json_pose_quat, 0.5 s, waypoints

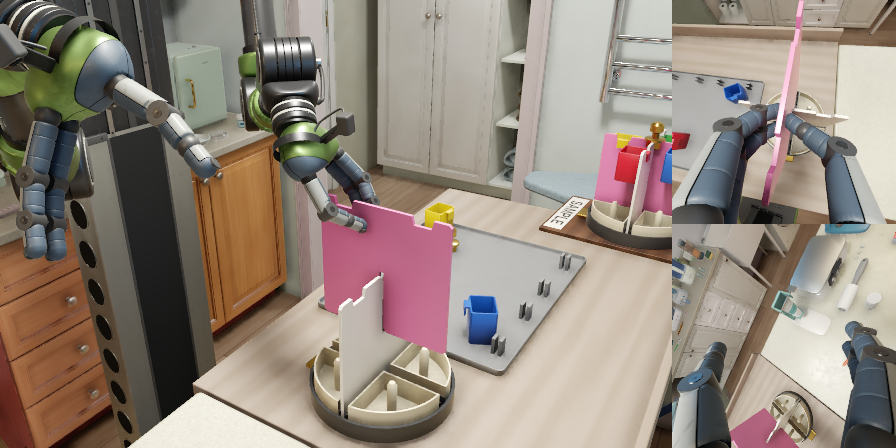R 631 -432 443, 65 -21 -73, -68 -59 -44, 126, tips 0 -75 146, 12 74 147, -12 74 147. L 576 -67 278, 58 23 -78, 18 -97 -15, 0, tips 0 8 144, 12 -8 146, -12 -8 147. Base. Camera 1049 -656 629, -60 68 -43, 76 65 -3
{"right": {"position": [0.631, -0.432, 0.443], "rotation": [0.069, -0.814, 0.447, -0.363], "gripper": 0.126, "thumb": [0.000, -0.075, 0.146], "index": [0.012, 0.074, 0.147], "middle": [-0.012, 0.074, 0.147]}, "left": {"position": [0.576, -0.067, 0.278], "rotation": [0.101, -0.942, -0.060, -0.314], "gripper": 0.000, "thumb": [0.000, 0.008, 0.144], "index": [0.012, -0.008, 0.146], "middle": [-0.012, -0.008, 0.147]}, "base": [0.000, 0.000, 0.000]}

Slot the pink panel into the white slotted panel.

{"left": {"position": [0.576, -0.067, 0.233], "rotation": [0.100, -0.942, -0.060, -0.316], "thumb": [0.000, -0.017, 0.130], "index": [0.012, 0.017, 0.131], "middle": [-0.012, 0.018, 0.132]}}
